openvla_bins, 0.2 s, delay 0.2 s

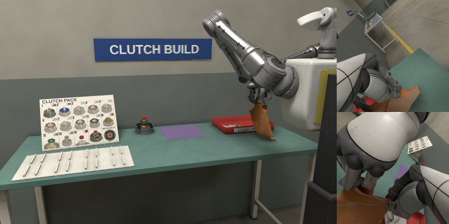R 534 -67 1602, 1 97 25, -97 6 -23, 0, tips 17 42 133, 25 58 135, 6 57 134, -11 46 61. L 561 -50 1510, 0 96 28, -97 7 -23, 0, tips 17 -42 136, 26 -50 134, 7 -51 135, -11 -46 60. Base. Camera 564, 0 -97 -25

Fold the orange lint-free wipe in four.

127 117 124 128 128 128 0 128 128 128 128 128 128 128 128 128 128 128 128 127 117 125 128 128 128 0 128 128 128 128 128 128 128 128 128 128 128 128 128 128 128
